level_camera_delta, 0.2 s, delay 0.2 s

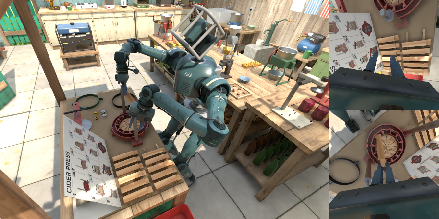R -213 591 864, 6 97 -23, 4 -23 -97, 9. L -115 591 577, -36 93 -8, 93 36 -3, 35. Base. Camera 846, 3 64 77, 100 -5 0

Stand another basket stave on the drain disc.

R494534502505467548491 L475582427489560473500 B500500500
